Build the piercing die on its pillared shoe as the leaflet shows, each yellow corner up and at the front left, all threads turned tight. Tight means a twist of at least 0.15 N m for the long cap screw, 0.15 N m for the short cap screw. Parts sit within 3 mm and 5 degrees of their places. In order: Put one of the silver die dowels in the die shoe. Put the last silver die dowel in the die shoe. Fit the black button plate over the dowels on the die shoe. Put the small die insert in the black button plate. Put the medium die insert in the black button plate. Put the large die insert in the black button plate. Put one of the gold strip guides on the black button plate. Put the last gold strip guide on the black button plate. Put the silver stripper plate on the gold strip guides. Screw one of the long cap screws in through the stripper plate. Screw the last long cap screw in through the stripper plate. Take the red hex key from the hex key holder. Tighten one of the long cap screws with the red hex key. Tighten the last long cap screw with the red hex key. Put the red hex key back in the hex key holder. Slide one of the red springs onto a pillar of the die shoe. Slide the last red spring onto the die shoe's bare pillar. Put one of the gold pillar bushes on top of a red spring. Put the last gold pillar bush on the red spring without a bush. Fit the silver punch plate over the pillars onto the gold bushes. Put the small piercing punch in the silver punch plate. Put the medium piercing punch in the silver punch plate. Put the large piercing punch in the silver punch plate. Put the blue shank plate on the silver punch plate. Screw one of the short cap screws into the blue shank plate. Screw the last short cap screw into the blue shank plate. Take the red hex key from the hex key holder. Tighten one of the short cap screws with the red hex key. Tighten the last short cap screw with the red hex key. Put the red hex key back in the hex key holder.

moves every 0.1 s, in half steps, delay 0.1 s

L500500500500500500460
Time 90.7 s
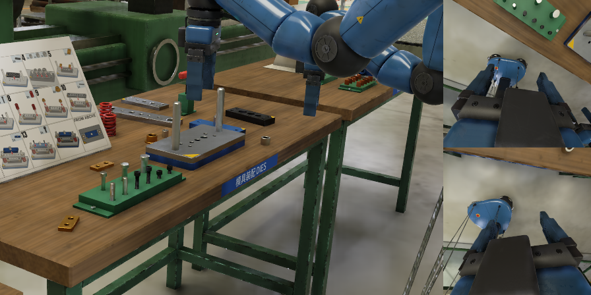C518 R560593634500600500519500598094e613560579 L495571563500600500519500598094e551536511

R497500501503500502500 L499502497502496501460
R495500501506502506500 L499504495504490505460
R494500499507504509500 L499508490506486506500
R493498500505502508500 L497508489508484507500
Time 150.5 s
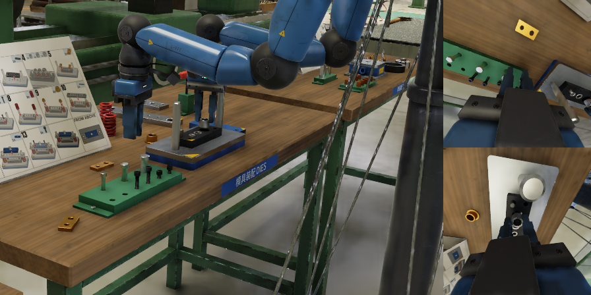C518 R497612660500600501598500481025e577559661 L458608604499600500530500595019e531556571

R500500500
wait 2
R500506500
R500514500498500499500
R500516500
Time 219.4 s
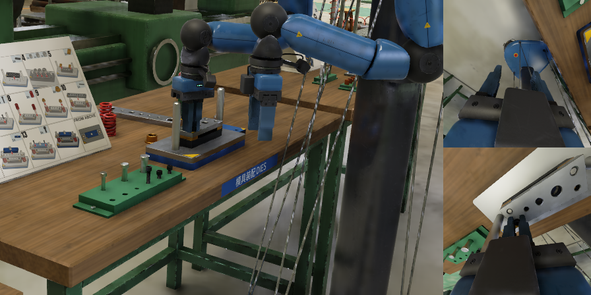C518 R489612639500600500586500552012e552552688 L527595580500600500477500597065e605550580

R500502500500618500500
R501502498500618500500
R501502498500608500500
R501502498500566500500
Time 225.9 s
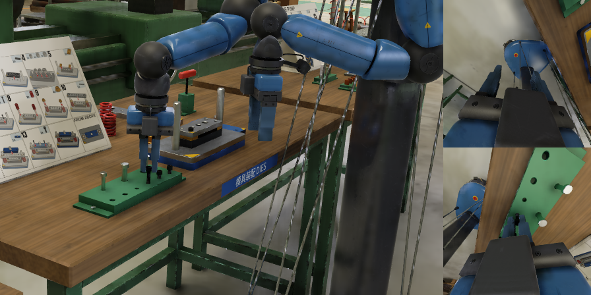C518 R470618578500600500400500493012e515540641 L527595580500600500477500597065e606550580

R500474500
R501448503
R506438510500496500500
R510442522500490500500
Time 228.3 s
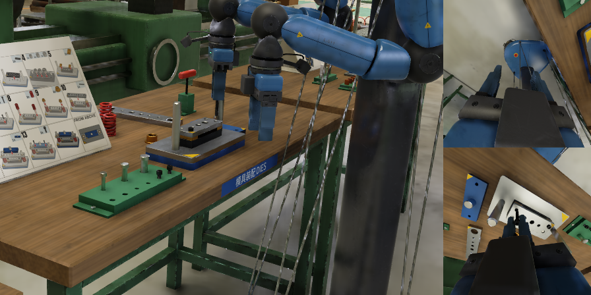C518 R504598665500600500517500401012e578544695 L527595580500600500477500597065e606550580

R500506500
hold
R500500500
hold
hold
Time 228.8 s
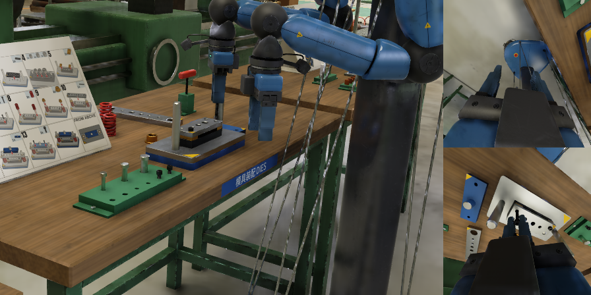C518 R504600665500600500517500401012e579544695 L527595580500600500477500597065e606550580

R498504499500498500500
R497508501
R497512501501498498500
R500514500
R500522500
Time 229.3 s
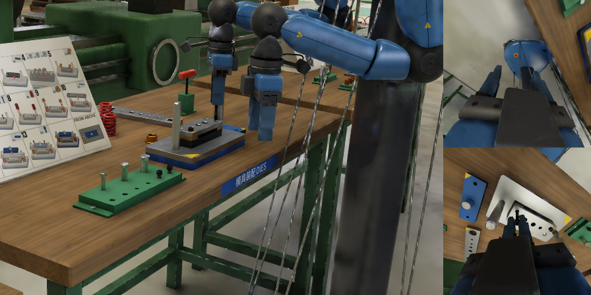C518 R504601665500600500518500402012e578544695 L527595580500600500477500597065e606550580

R500528500
R500530500
R500530500
R500528500
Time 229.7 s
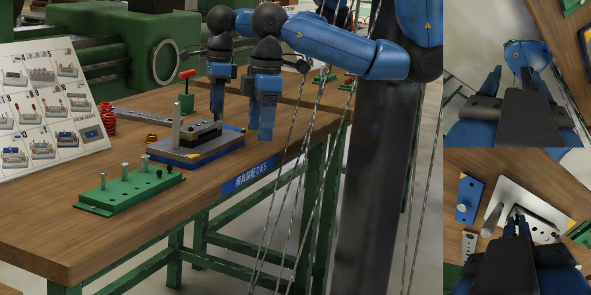C518 R504607665501600500518500402012e578545694 L527595580500600500477500597065e606550580

R500522500
R500512500
hold
hold
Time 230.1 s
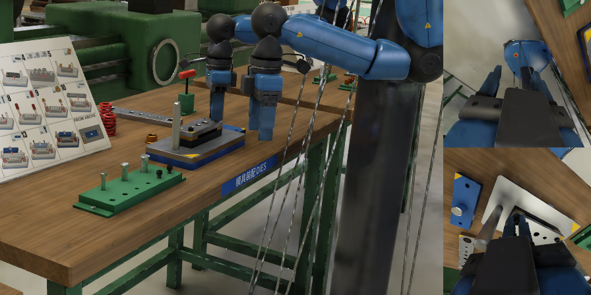C518 R504611665500600500518500402012e577545694 L527595580500600500477500597065e606550580

hold
R500504500500550500500
R500504500500600500500
R500504500500616500500
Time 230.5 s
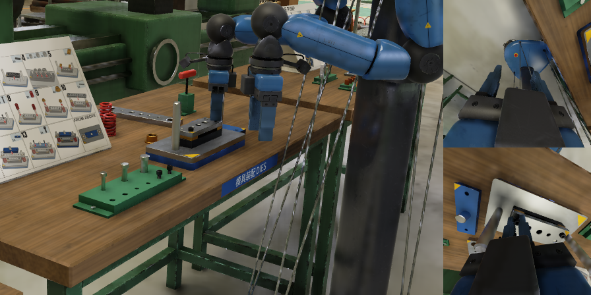C518 R504611665500600500504500400012e578545694 L527595580500600500477500597065e606550580

R502504501500618500500
R502504501500618500500
R502504501500618500500
R502504501500620500500
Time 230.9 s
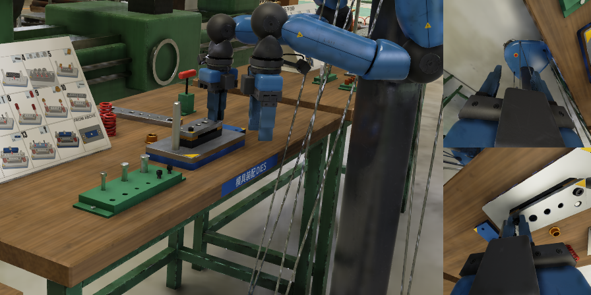C518 R504611665500600500418500443012e578545694 L527595580500600500477500597065e606550580

R502504501501620498500
R502504501501618498500
R502504501500618500500
R503504499500618500500
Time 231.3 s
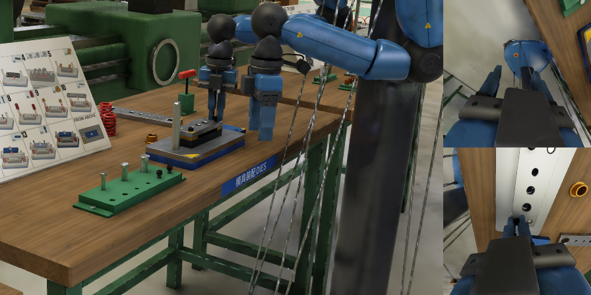C518 R504611665500600500402500518012e578545694 L527595580500600500477500597065e606550580

R503504499501618498500
R503504499499620497500
R503504499500620500500
R503502499500618500500
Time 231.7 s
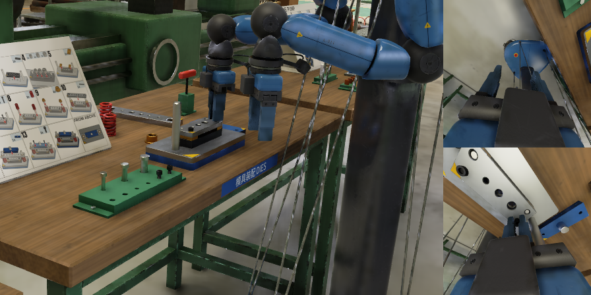C518 R504612665500600500463500593012e578544695 L527595580500600500477500597065e606550580

R503502499498618499500
R504502498498620499500
R504502498498620499500
R504502498498618499500
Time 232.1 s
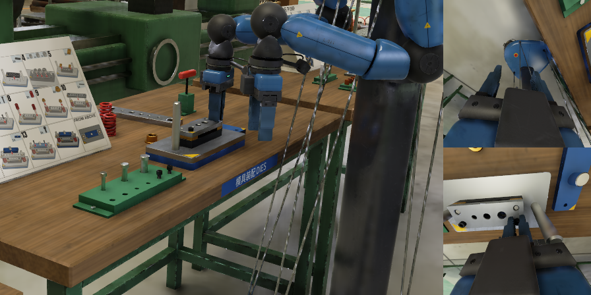C518 R504612665499600500549500587012e578544695 L527595580500600500477500597065e606550580

R502502497498618499500
R501502498500618500500
R501502498500618500500
R501502498498620499500
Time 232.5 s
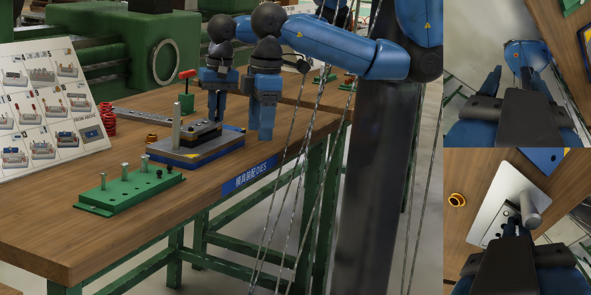C518 R504612665500600500599500516012e578544695 L527595580500600500477500597065e606550580

R501502498498620499500
R501502498500618500500
R501502498500610500510
R501502498500570500508
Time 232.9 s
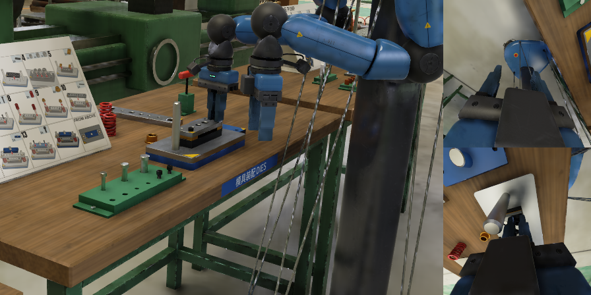C518 R504612665500600500575500434012e578545695 L527595580500600500477500597065e606550580

hold
R500500500500504500500
R500498500498492499500
R500498500498450499500
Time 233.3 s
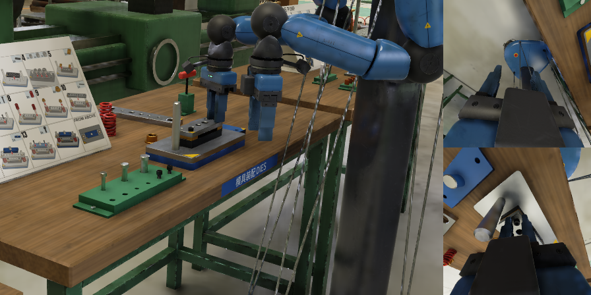C518 R504612665500600500560500420020e578545695 L527595580500600500477500597065e606550580

R502498501500406500500
R502498501500386500500
R500500500500384500500
R500500500500384500500
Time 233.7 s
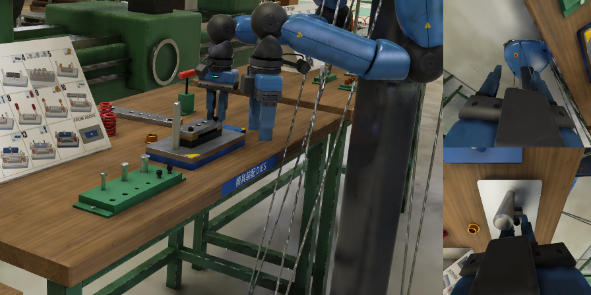C518 R504612665500600500594500467020e578545695 L527595580500600500477500597065e606550580

R500500500500382500500
R500500500500382500500
R500500500500382500500
R500500500498382499500
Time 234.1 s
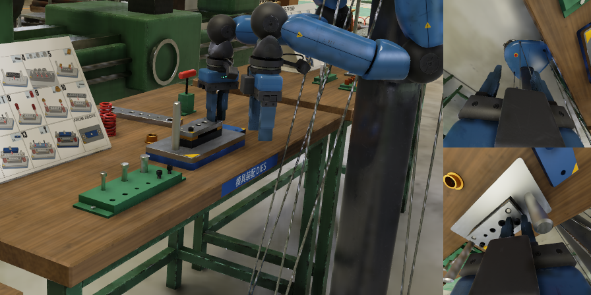C518 R504612665500600500578500562020e578545695 L527595580500600500477500597065e606550580

R500500500498382499500
R500498500500384500500
R500498500500384500500
R500500500500382500500
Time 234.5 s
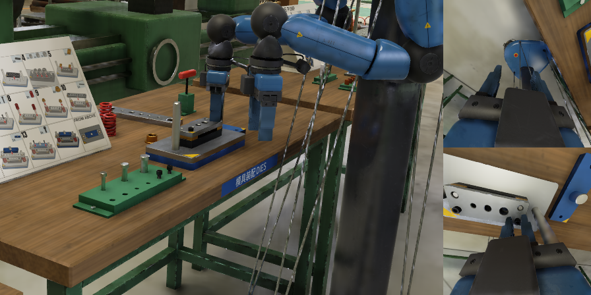C518 R504612665500600500501500600020e578545695 L527595580500600500477500597065e606550580

R500500500500382500500
R502500501500382500500
R500500500500382500500
R500500500500384500500
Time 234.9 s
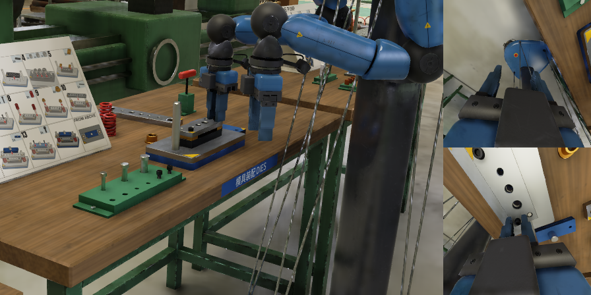C518 R504612665500600500422500562020e578545695 L527595580500600500477500597065e606550580

R500500500500384500500
R500500500500382500500
R500500500500382500500
R500500500500384500500
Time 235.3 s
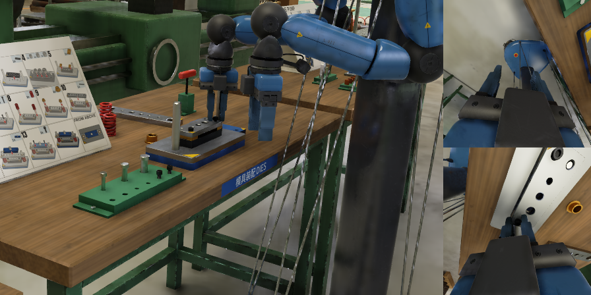C518 R504612665500600500402500478020e578545695 L527595580500600500477500597065e606550580

R500498500500382500500
R500498500498382499500
R502500501498384499500
R500500500499384502500
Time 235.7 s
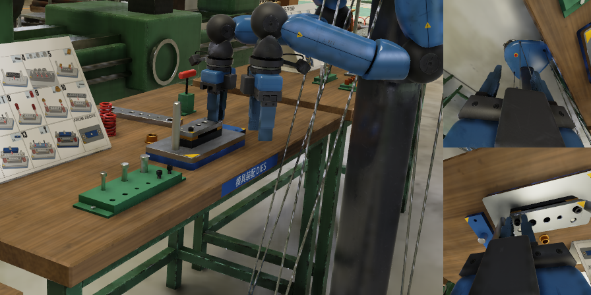C518 R504612665501600500456500410020e577545695 L527595580500600500477500597065e606550580

R500500500499390502500
R500500500500432500500
R500500500500476500500
hold
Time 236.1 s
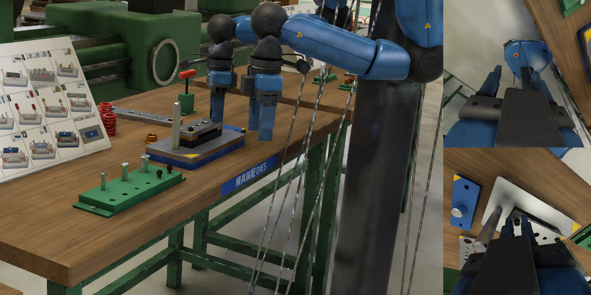C518 R504612665500600500518500402020e578545695 L527595580500600500477500597065e606550580

hold
R500500500500502500480
hold
hold
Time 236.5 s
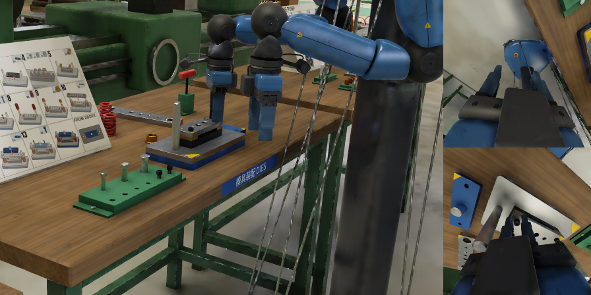C518 R504612665500600500518500402020e578544695 L527595580500600500477500597065e606550580

hold
hold
hold
R500498500500508500500
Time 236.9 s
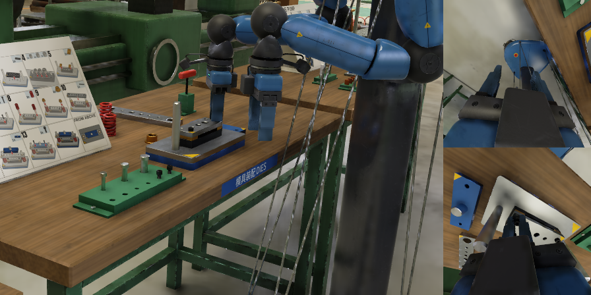C518 R504612665500600500518500402012e578544695 L527595580500600500477500597065e606550580

R500498500500550500500
R500500500500594500500
R500500500500612500500
R500500500500616500500
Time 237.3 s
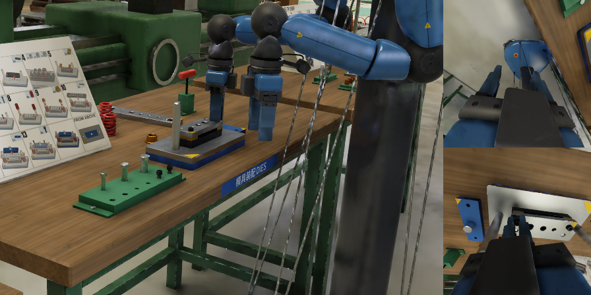C518 R504612665500600500481500402012e578544695 L527595580500600500477500597065e606550580

R500500500500618500500
R500500500500618500500
R500500500500616500500
R502500501500616500500
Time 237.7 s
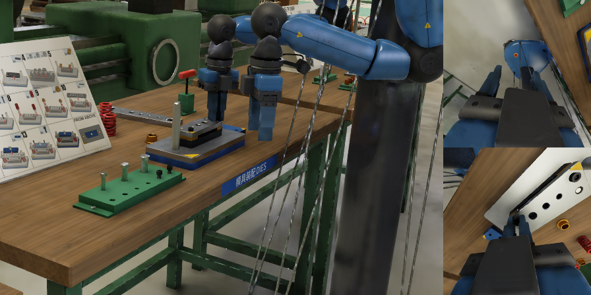C518 R504612665500600500407500463012e578545695 L527595580500600500477500597065e606550580

R502500501500618500500
R502498501501618498500
R502498501501618498500
R502500501500618500500
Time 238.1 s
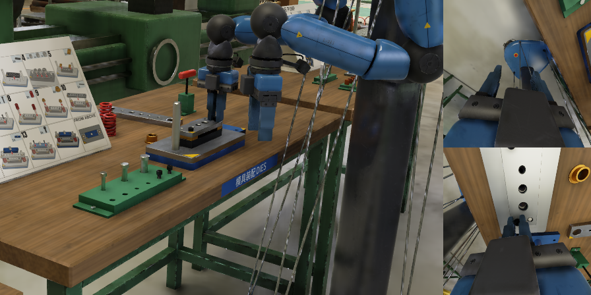C518 R504612665500600500413500550012e578545695 L527595580500600500477500597065e606550580

R502500501500618500500
R503500499500618500500
R503500499500616500500
R503500499500616500500
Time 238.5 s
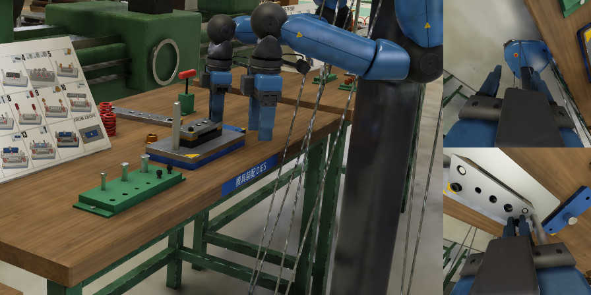C518 R504612665500600500485500599012e578545695 L527595580500600500477500597065e606550580

R503500499501618498500
R503500499498618499500
R503500499500618500500
R503500499500616500500
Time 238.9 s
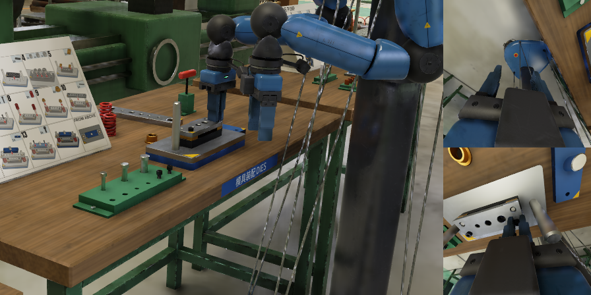C518 R504612665500600500568500573012e578545695 L527595580500600500477500597065e606550580

R503500499498616499500
R503500499498618499500
R501500498500618500500
R501500498500618500500
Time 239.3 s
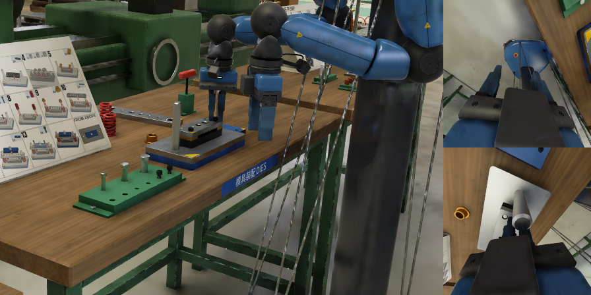C518 R504612665500600500600500493012e578544694 L527595580500600500477500597065e606550580

R501500498500618500500
R501500498500608500510
R501500498500566500507
R501498498500524500500
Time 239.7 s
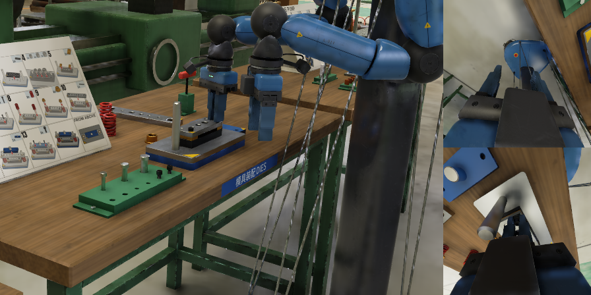C518 R504612665500600500563500423012e578544695 L527595580500600500477500597065e606550580

hold
hold
hold
R500500500500490500500
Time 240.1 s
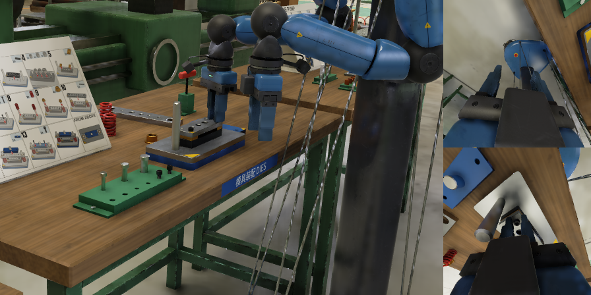C518 R504612665500600500559500420019e578544695 L527595580500600500477500597065e606550580

R500500500500450500500
R500500500500406500500
R499500502500386500500
R500500500500384500500
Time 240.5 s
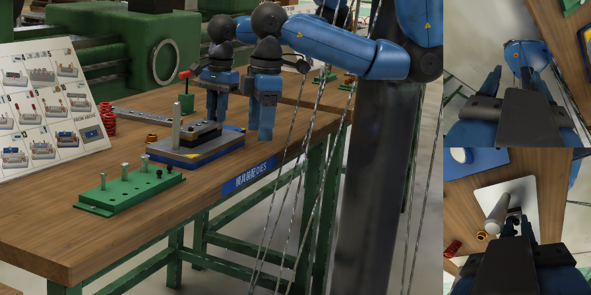C518 R504612665500600500590500457019e578544695 L527595580500600500477500597065e606550580

R500500500500384500500
R500500500500382500500
R500500500500382500500
R500500500500382500500
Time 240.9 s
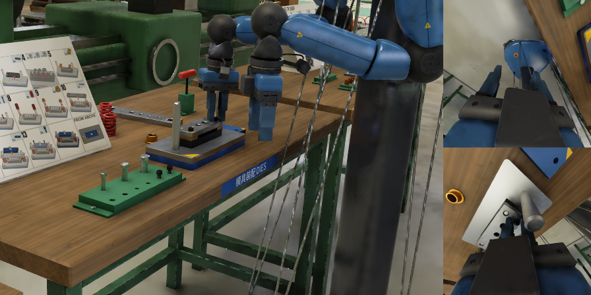C518 R504612665500600500594500533019e578544695 L527595580500600500477500597065e606550580

R500500500500382500500
R500498500500382500500
R500498500500382500500
R500500500500384500500
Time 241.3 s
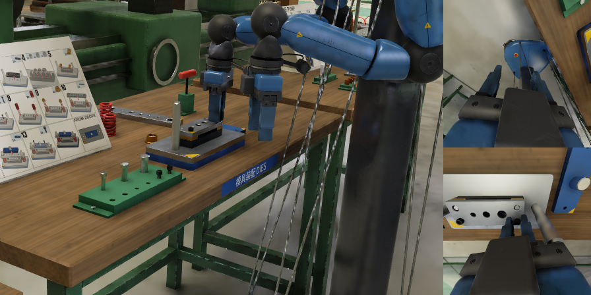C518 R504612665500600500522500598019e578544695 L527595580500600500477500597065e606550580

R500500500501384498500
R500500500501382498500
R500500500500382500500
R500500500500384500500
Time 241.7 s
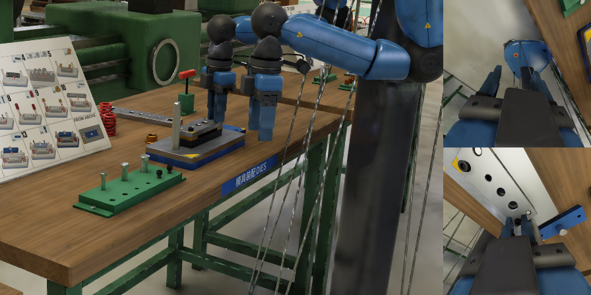C518 R504612665500600500447500585019e578545695 L527595580500600500477500597065e606550580

R500498500500384500500
R500498500500382500500
R500500500500382500500
R500500500500382500500
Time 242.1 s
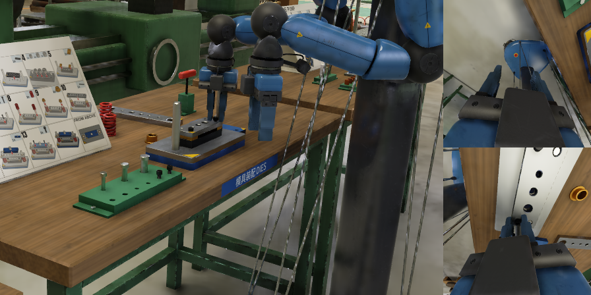C518 R504612665500600500400500500019e578545695 L527595580500600500477500597065e606550580

R500500500500382500500
R500500500500384500500
R500500500500384500500
R500500500500382500500
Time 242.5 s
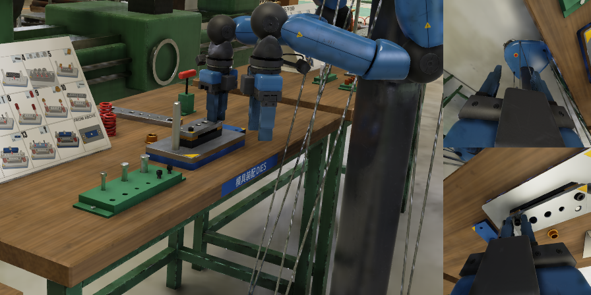C518 R504612665500600500437500422019e578545695 L527595580500600500477500597065e606550580

R500500500498382499500
R500500500498390499500
R500498500500432500500
hold
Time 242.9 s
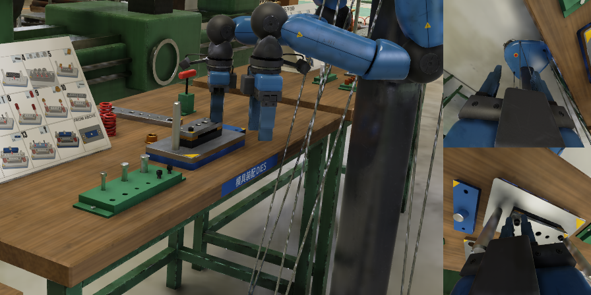C518 R504612665500600500515500401019e578545694 L527595580500600500477500597065e606550580

hold
R502500501500500500500
hold
R500500500500500500481
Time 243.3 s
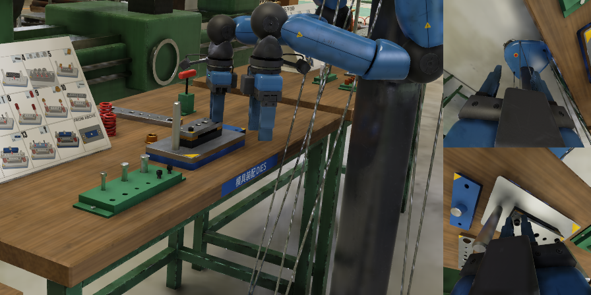C518 R504612665500600500519500402019e578545695 L527595580500600500477500597065e606550580

hold
hold
hold
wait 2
R500500500500508500500
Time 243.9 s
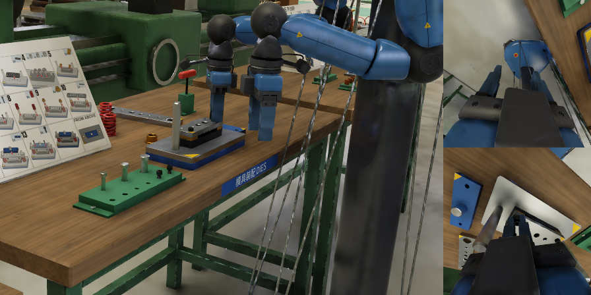C518 R504612665500600500519500402012e578545695 L527595580500600500477500597065e606550580

R500500500500550500500
R500500500500594500500
R500500500500614500500
R500500500500618500500
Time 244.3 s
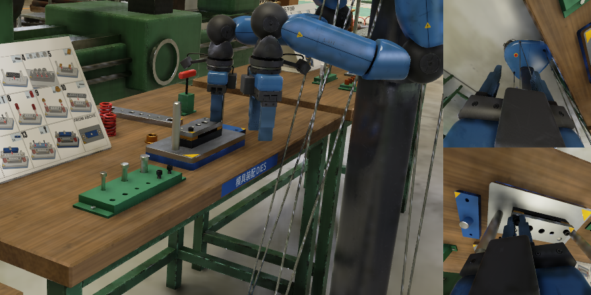C518 R504612665500600500482500402012e578545695 L527595580500600500477500597065e606550580

R500500500500618500500
R500500500500616500500
R500500500502616501500
R502500501502618501500
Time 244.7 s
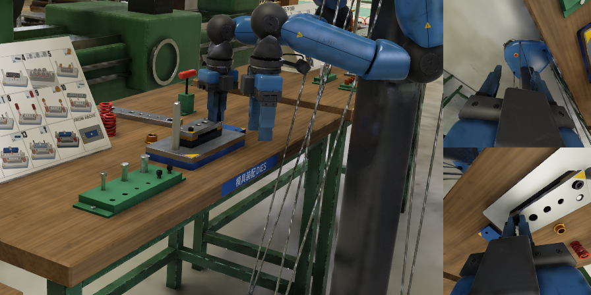C518 R504612665500600500412500453012e578545694 L527595580500600500477500597065e606550580

R502500501500618500500
R502500501500616500500
R502500501500618500500
R502500501500618500500
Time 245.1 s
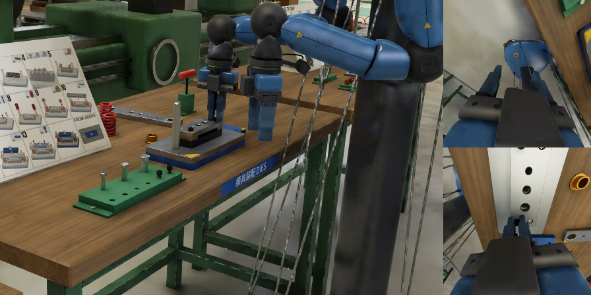C518 R504612665500600500408500539012e578545695 L527595580500600500477500597065e606550580

R502500501500616500500
R504500500498618499500
R504500500498618499500
R504500500501616498500
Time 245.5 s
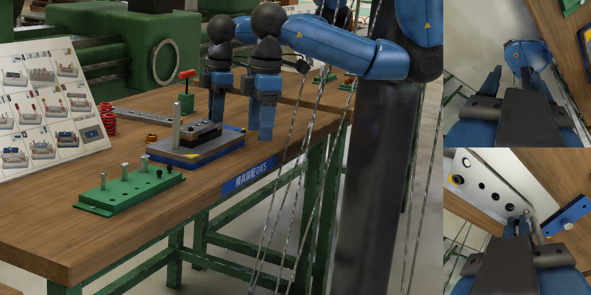C518 R504612665500600500474500597012e578544695 L527595580500600500477500597065e606550580

R503500499501618498500
R503500499498618499500
R503500499498618499500
R504500498500618500500
